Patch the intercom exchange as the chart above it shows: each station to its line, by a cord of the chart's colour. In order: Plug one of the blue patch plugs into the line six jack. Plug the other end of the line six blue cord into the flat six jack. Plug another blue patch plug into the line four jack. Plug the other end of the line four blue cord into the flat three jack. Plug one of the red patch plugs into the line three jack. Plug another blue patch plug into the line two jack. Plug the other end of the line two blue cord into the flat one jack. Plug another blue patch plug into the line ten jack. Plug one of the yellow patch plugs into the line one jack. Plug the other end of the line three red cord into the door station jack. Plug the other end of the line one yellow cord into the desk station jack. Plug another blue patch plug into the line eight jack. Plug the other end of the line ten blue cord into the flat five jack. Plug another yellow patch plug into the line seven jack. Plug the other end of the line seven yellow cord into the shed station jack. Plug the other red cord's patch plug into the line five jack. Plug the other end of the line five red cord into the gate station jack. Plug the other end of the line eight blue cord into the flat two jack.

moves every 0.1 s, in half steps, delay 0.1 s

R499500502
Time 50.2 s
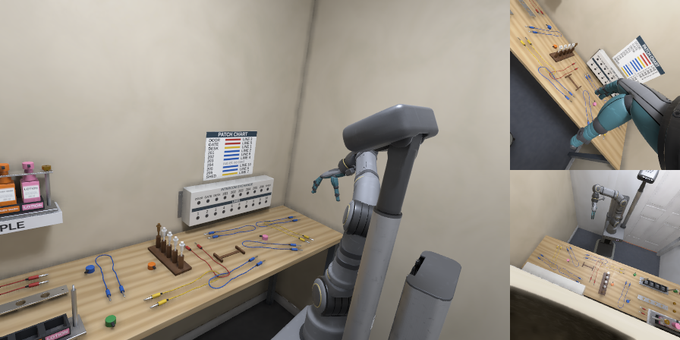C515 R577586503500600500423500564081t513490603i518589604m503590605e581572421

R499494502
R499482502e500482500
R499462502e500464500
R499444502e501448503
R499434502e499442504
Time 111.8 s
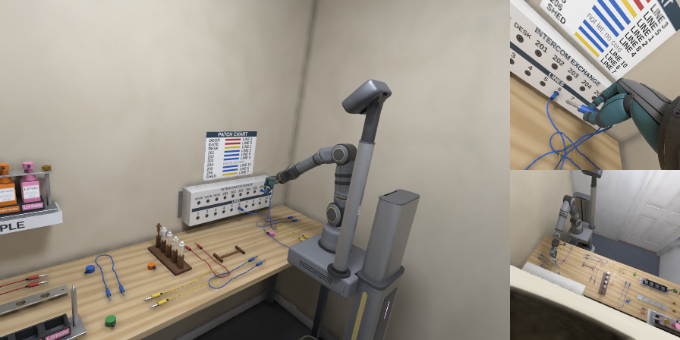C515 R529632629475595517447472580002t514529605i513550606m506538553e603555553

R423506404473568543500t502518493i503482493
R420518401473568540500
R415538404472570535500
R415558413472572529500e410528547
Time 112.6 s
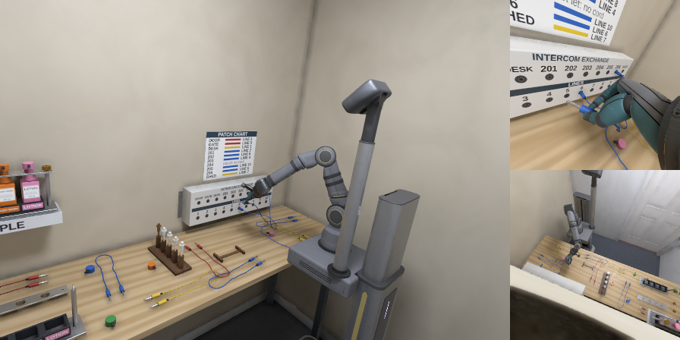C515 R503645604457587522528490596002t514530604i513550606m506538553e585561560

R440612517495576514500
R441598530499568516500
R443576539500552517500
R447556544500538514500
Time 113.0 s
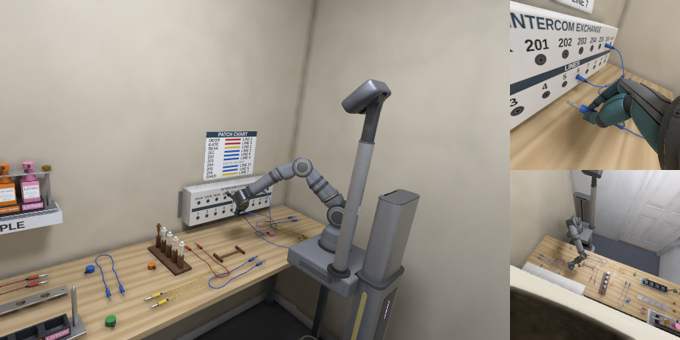C515 R494662607462586535564497577002t514530604i513550606m506538553e564578567

R458536543
R468522536
R482510524
R492504511501500501500t501514495i503484494
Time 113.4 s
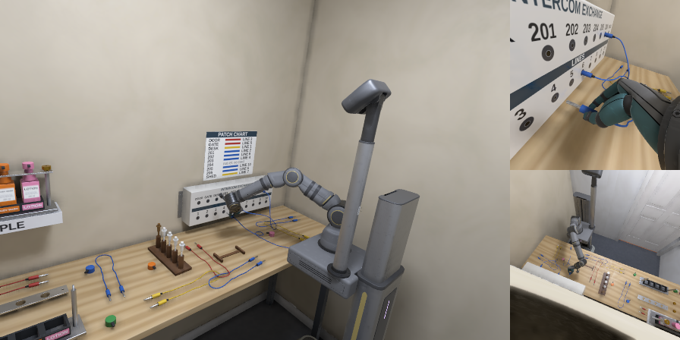C515 R487668613463584540573500568002t514530604i513550606m506538553e556592568

Rt500510497i502489496
Rt500508498i501490497
hold
Rt501510497i501491497
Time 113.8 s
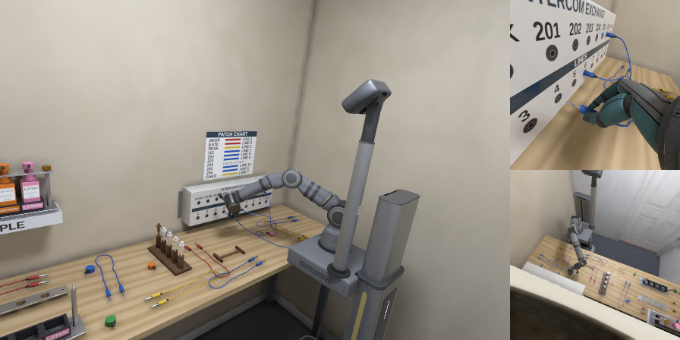C515 R486668614463583540573500568003t513528605i513550606m506538553e555593569

Rm500500501
R499498504
R492496511497504497500
R482496519494506494500
R481496520
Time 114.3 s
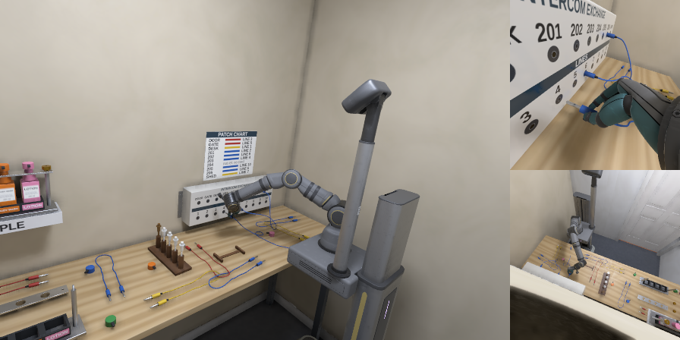C515 R486668615463584540574499568003t513529605i513550606m506538553e555594569

R483498517
R488498516
R488500516
R489498514
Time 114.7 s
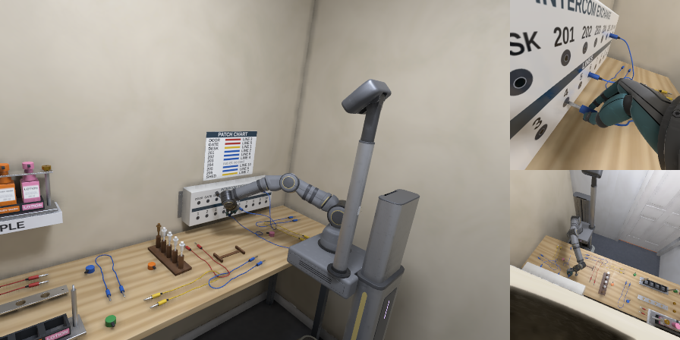C515 R483668617466585539575499566003t513529605i513550606m506538553e553599569

R490498513
R493498510
R495498509
R495500509
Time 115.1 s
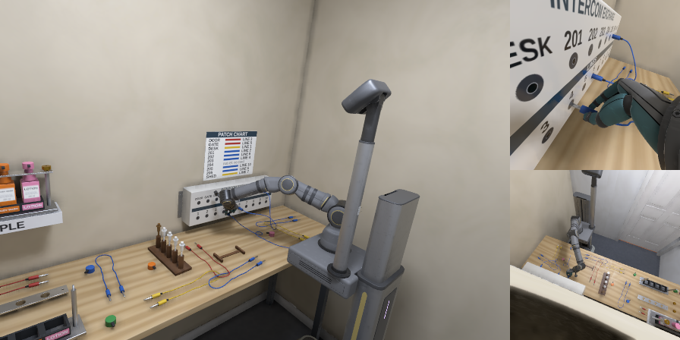C515 R481668619466585539575499566003t513529605i513550606m506538553e552602569

R495500509t502510497i502489497
R495500509t502512496i502488496
R493498510t503513495i502486495m500500499
R493498510t504515495i503484494
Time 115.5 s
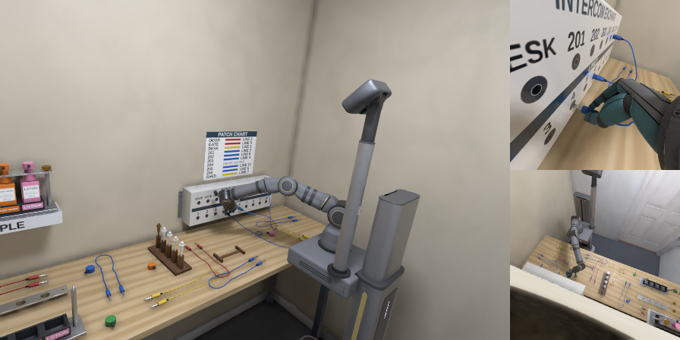C515 R481668619466585539575499566002t511530604i513550606m506538553e551603569

R493498510t504516495i503483494
R493500510t505517494i503481493
hold
hold
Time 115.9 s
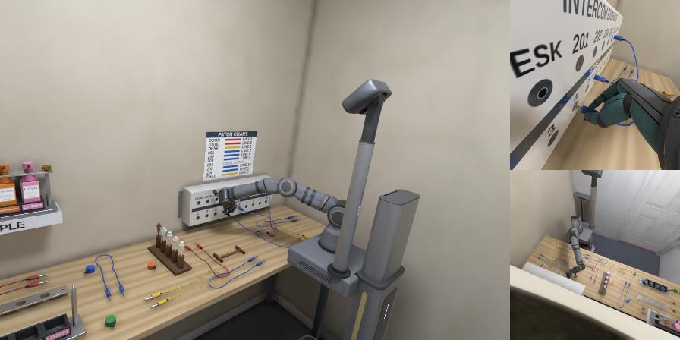C515 R480668620466585539575499566002t512530604i513550606m506538553e551604569

hold
R501500501
hold
hold
hold
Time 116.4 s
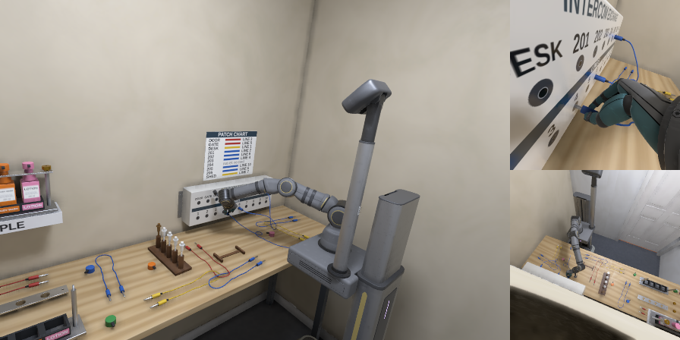C515 R480668620466585539575499566002t512530604i513550606m506538553e551605569

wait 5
Rt503511496i502488496
Rt501503499i501497499
R499498504t500499500i500501500
Rt500499500i500501500
Rt500498500i499502500
Rt500498500i499502500
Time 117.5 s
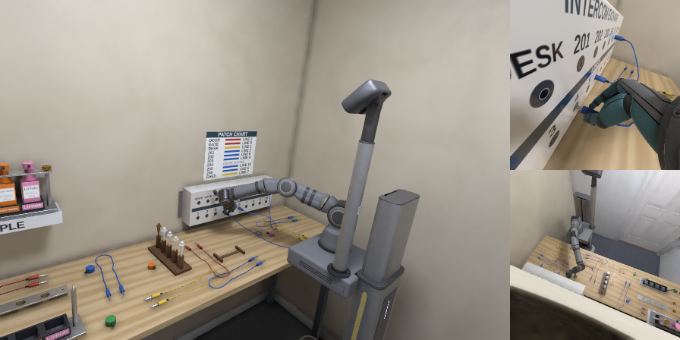C515 R480668621466585539575499566005t512527605i513552606m506538553e551605569

Rt501494500i500506499m500500502
Rt501493500i500507499m500497504
Ri500505499m500499506
Rm500500505
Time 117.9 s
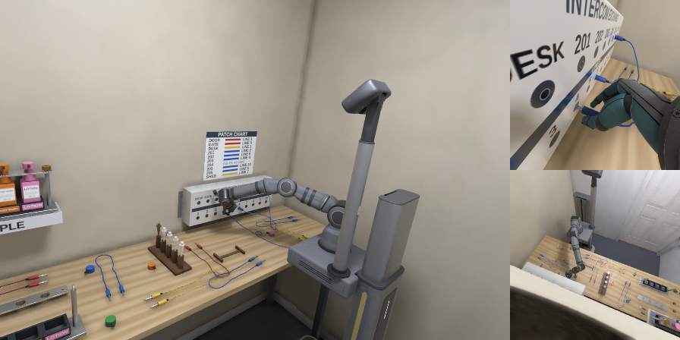C515 R480668621466585539575499566013t513522605i513558605m506536556e551605569

Rt500499500m500501505
hold
R504500498503500503500
R511502488512498511500i500499500m499500501
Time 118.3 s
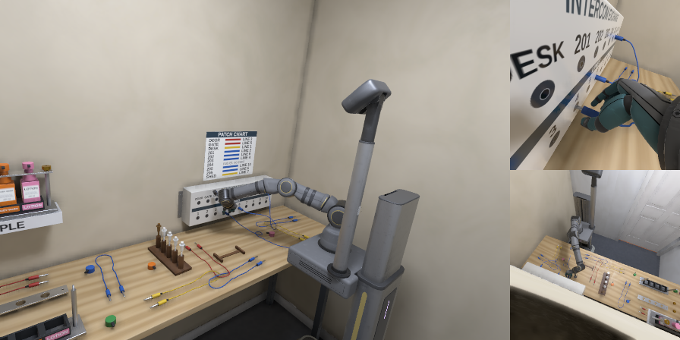C515 R480668621466585539575499566016t513520605i513559605m506536561e551605569

R522506480520498519500
R528510474527496526500m500500501
R529510475526496528500
hold
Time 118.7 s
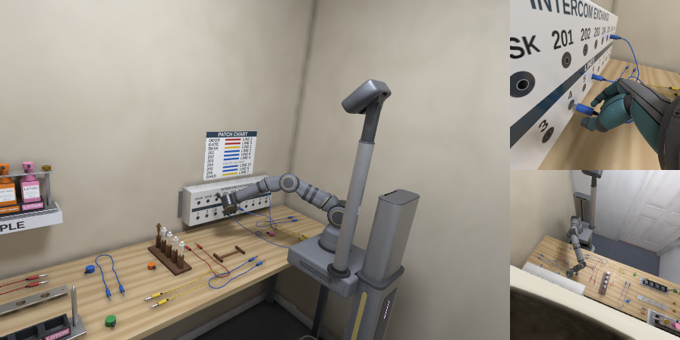C515 R482669618457577548574499567015t513520605i513559605m505536562e552599568

R513502490509498511500
hold
R503500500
hold
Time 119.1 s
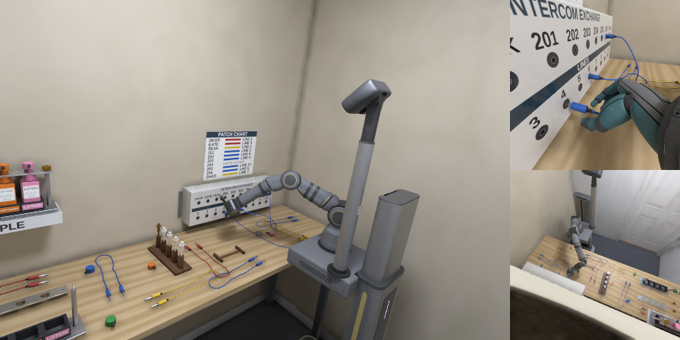C515 R484669616452571551573500568015t513520605i513559605m506536562e554594567

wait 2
Rt500502500
Rt500506500i500496500
hold
Rt500505500i500495500
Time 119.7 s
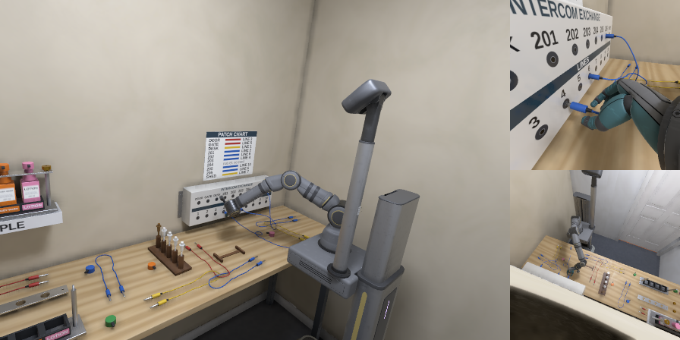C515 R484669616452571551573500568011t513523605i513557605m506536562e554594566

Rt500505500i500495500
Rt500505500i500495500
Rt500505500i501495500
Rt500505500i501495500
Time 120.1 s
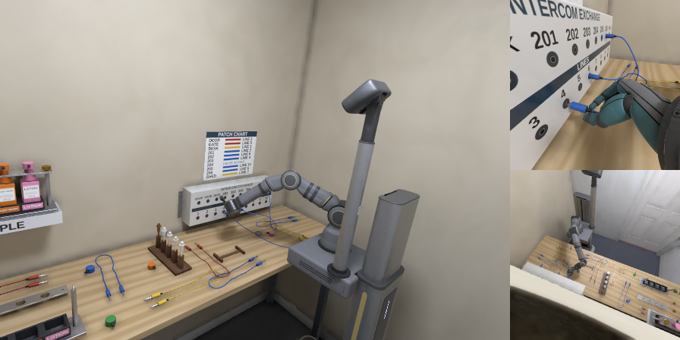C515 R484669616452571551573500568002t513529605i513551605m506536562e554594567

Rt500505500i501495500
Rt500505500
Rt500505498i500495498
Rt501510496i501490496m500500498
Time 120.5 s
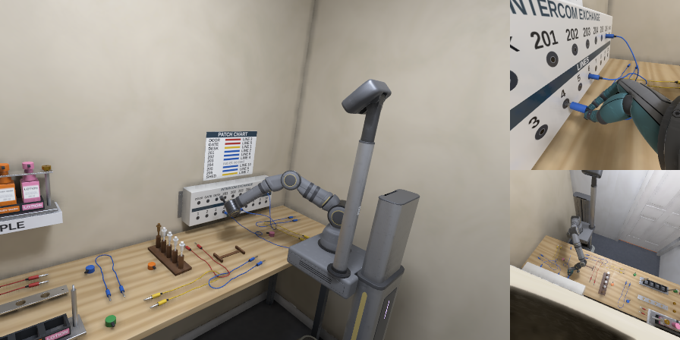C515 R484669616452571551573500568000t513532605i514548606m506536562e554594566

Rt502518493i503482493m500500497
R497498506t502519493i503482493
R493498510i503482493m500500497
R488498516t501515494i501484493
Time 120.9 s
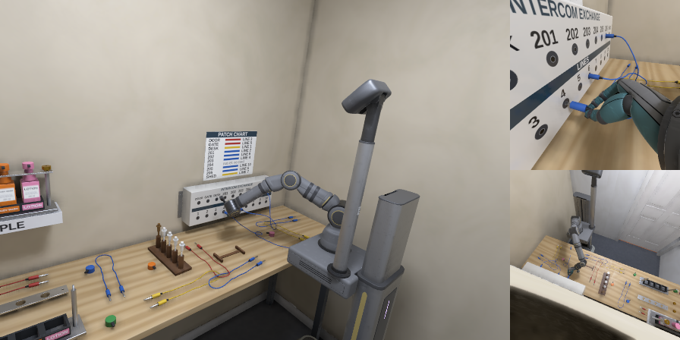C515 R484669616452571551573500568000t513535604i515547606m506536559e553594567

R482496522t502516493i501483492m500500497
R478496526t504517493i504482492
R475494529i503482492m500500497
R474494530
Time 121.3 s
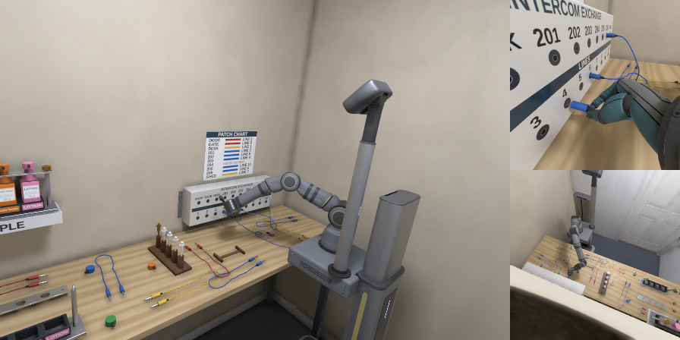C515 R483670617452572551573500568000t510537604i514545605m506537556e553596567

R477494530m500500498
hold
hold
Rm500501499
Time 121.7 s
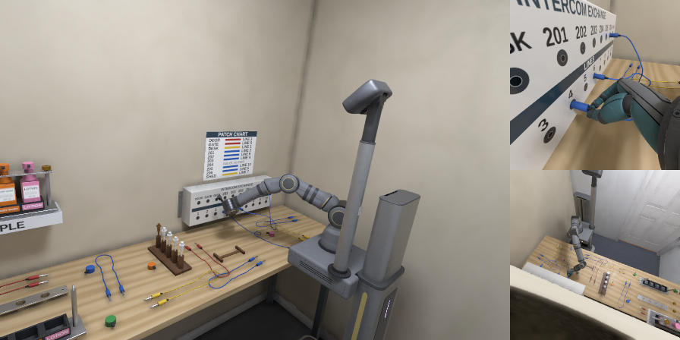C515 R481670619453572551573500568000t510537604i514545605m506537554e552599567

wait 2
R497492506t504515494i503484493
R504492498t503506497i501492496m500500502
R507492496t503492500i500506499m500499503
R510492496t502484501i499513500m500499505
R513484493t502484501i499514501
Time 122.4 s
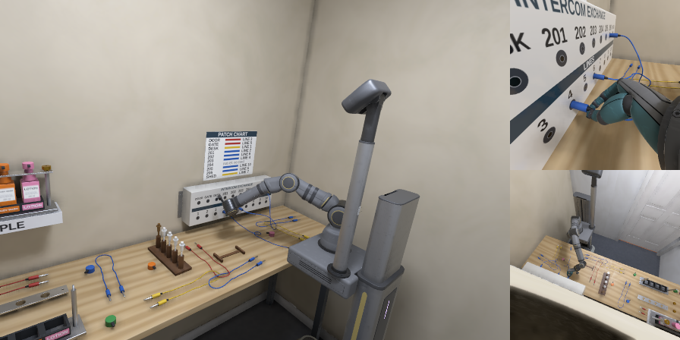C515 R481670619452571551573500568000t511534604i514546605m506537555e552598567

R517482488501500499500
R524478481503494494500t501496500i500503500m500500502
R529476475504488487500t500499500
R536478471507474476500i500499500m500500503
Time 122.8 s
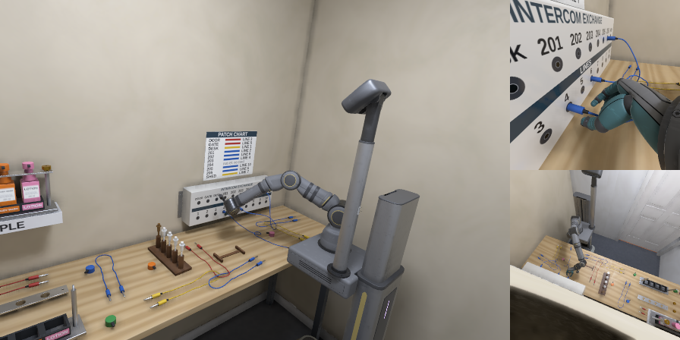C515 R483667617452571551573499569016t513520605i513560606m506537559e554594567

R539480471509462464500
R543482472513452454500t500501500
R546484472516444449500
R548488474516442446500
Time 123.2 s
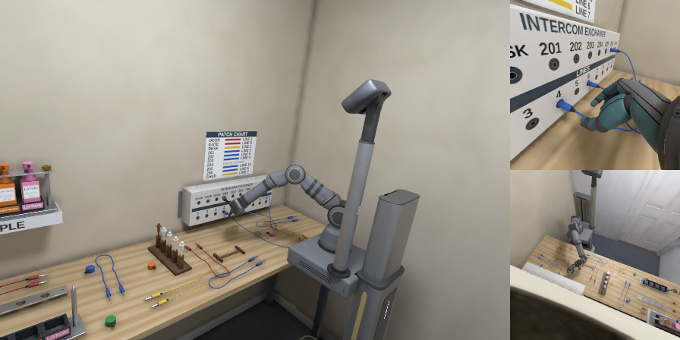C515 R489664612455576547559486580016t513519605i513559606m506536562e558585565

R548490476516440446500
R546492481516438446500
R546494483516438446500
R546496483516438446500
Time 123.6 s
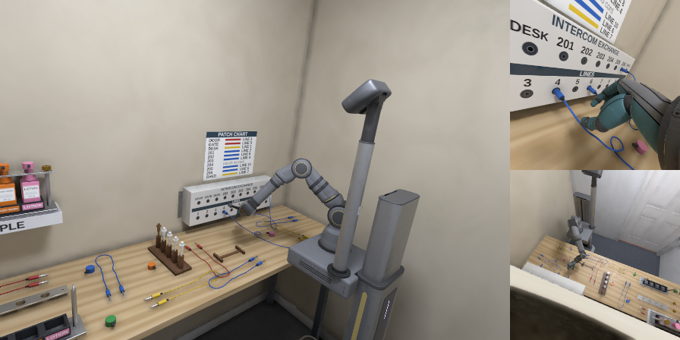C515 R496663608464584541524466591015t513520605i513559606m506536562e563577563

R546498483513438446500
R548500485513436446500
R546500486512436447500
R548502488512436447500
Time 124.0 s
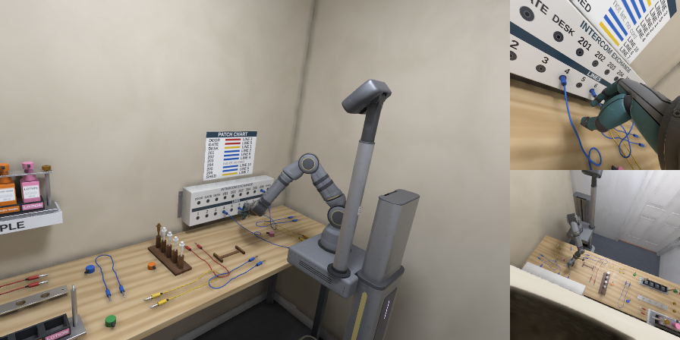C515 R503662605476590537482458589015t513520605i513559606m506536562e570570561

R548502488512436447500
R551504488509434447500
R549504486507434449500
R551506488506434448500
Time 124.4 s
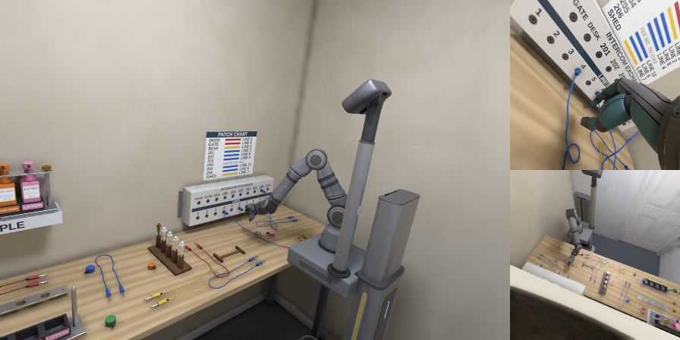C515 R511663603489592537442464573015t513520605i513559606m506536562e578564559

R551506488505434449500
R552506486502434449500
R553508488499434449500
R553508488496432449500
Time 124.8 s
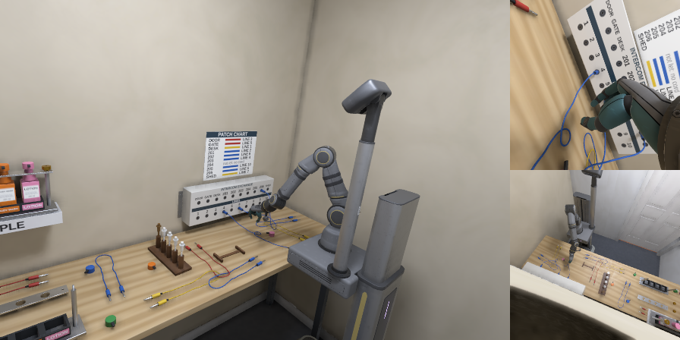C515 R519664601501592538413482546015t513520605i513559606m506536562e585560558

R555508489492432451500
R553510488489432451500
R555510489483434451500
R555510489479436452500
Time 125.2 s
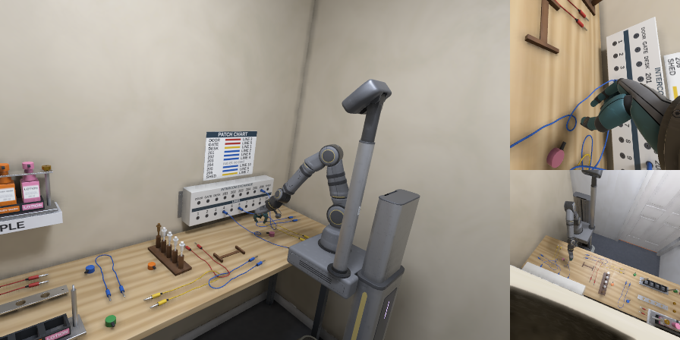C515 R527665599512592538401508511015t513520605i513559606m506536562e591558556

R555510489474436452500
R556512490468438455500
R555512489461438457500
R555512489455440460500
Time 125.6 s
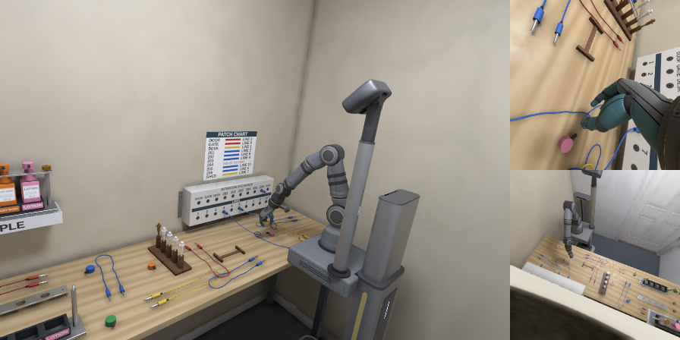C515 R536667596523592533409532475015t513520605i513559606m506536562e592558558

R555514489450444463500e463528547
R556516490445446464500
R555518492440450467500
R555522492434454470500
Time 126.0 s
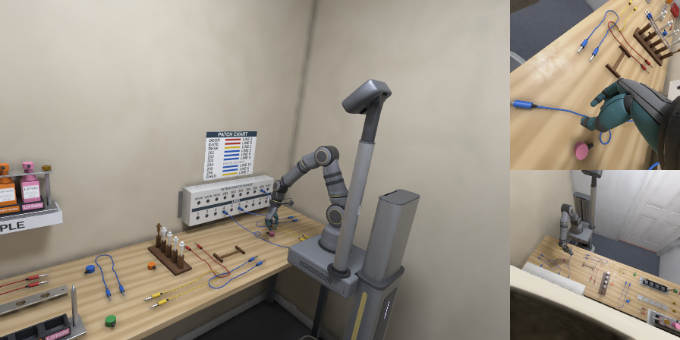C515 R545669594533592519429538440015t513520605i513559606m506536562e587562565

R555526492432458473500
R552530492433464477500
R549532492436470480500
R542536491447478486500
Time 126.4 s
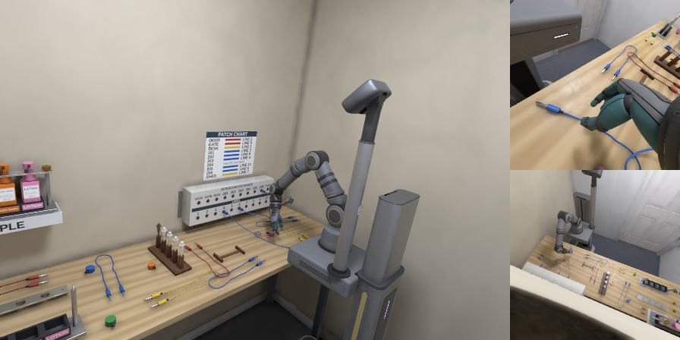C515 R553673592545589496452521415015t513520605i513559606m506536562e580571577

R537540491459484488500
R530540492
R524536492487496496500
R515524495
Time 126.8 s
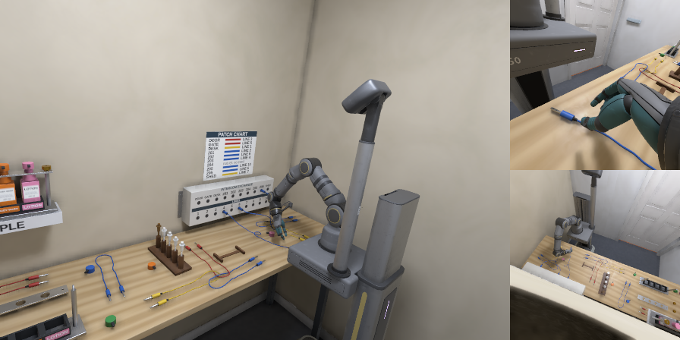C515 R560679590552583480462502408015t513520605i513559606m506536562e576582586

hold
hold
hold
hold
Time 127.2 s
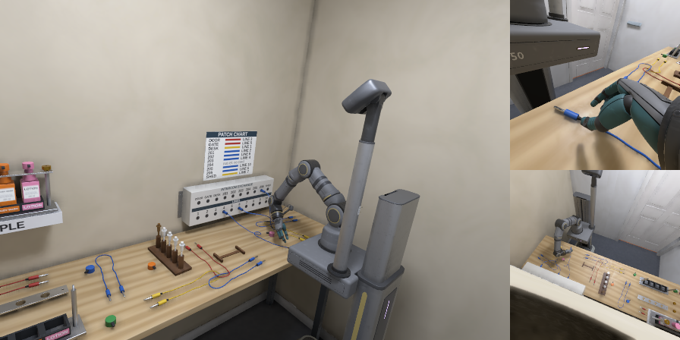C515 R562682589553582478462500407015t513520605i513559606m506536562e576584587

R513510495
R525520491
R537532488
R541538486
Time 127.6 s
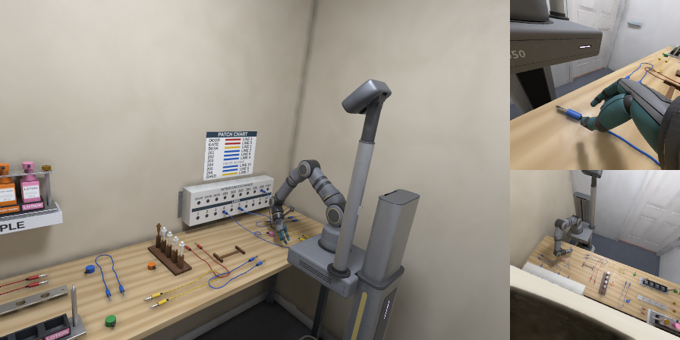C515 R564684588553582478462500408015t513520605i513559606m506536562e576584588

R537540488
R529536489
R518530493
R510522496
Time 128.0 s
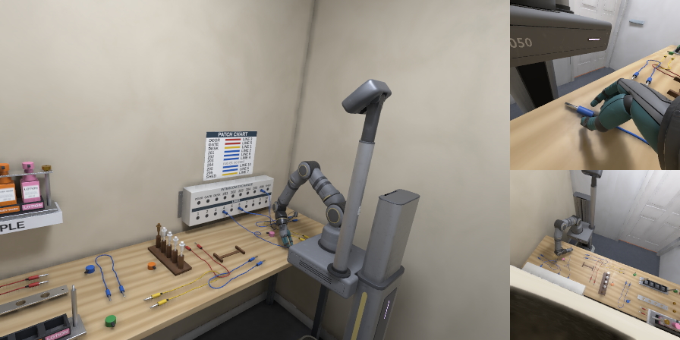C515 R569690587553582478462500408015t513520605i513559606m506536562e576586589

R504514498
R503506500
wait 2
Rt500505500i500494500
hold
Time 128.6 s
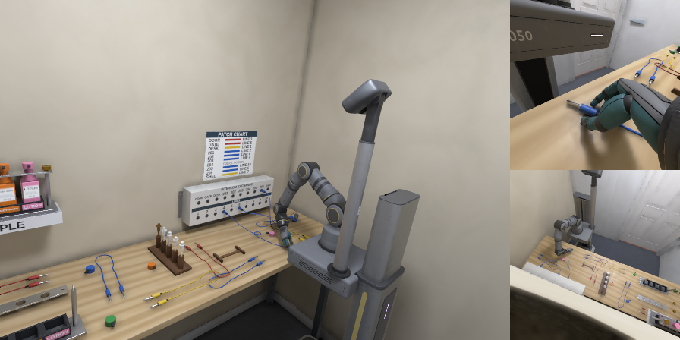C515 R570691586553582478462500407015t513520605i513559606m506536562e576587590

Rt499505500i500494500
Rt499504500i500492499
Rt499505500i500492499
Rt499505500i500493500
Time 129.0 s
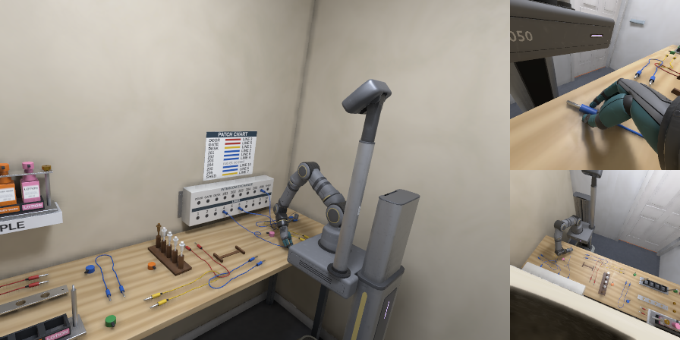C515 R570691586553582478462500408006t513526605i513553606m506537562e576587590

Rt499502500i500497500
Rt500506498i501494498
Rt500513495i502488495m500500498
Rt501517493i503484493m500500497
hold
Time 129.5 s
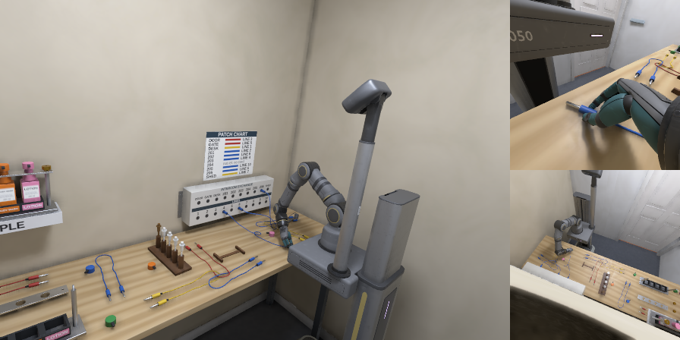C515 R570691586553582478462500407003t514528605i513549606m506537561e576587590

Rt501517494i503484493m500500497
hold
Rt500516495i502484494m500500497
hold
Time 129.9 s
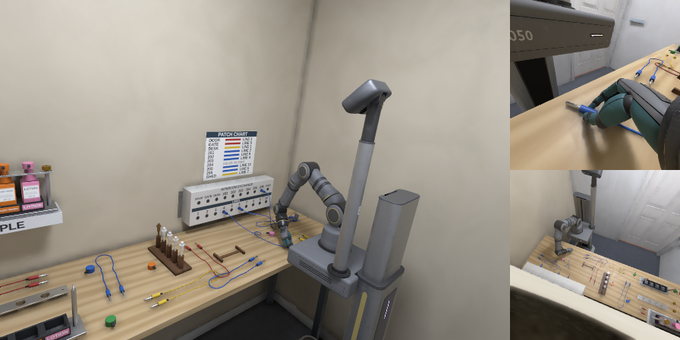C515 R570692586553582478462500408002t514528604i514549605m506537558e576587590

hold
Rt501516494m500500498
R500492500
R499472501
R496446504504508501500m500501498
